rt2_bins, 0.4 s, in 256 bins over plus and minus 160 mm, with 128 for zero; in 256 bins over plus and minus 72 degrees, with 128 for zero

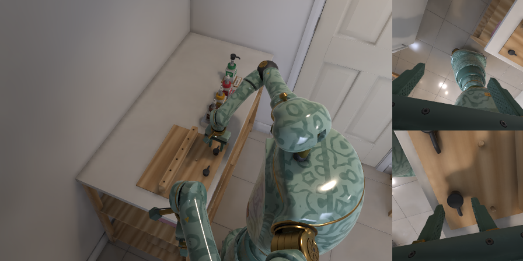R 306 -354 60, 0 0 -100, 95 -32 0, 47. L 350 218 408, 0 0 -100, 0 -100 0, 110. Base. Camera 300 562 1292, 7 -63 -77, -99 -15 3

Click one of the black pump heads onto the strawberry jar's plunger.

0 128 128 125 128 128 133 145 128 128 128 128 128 128 0 128 128 128
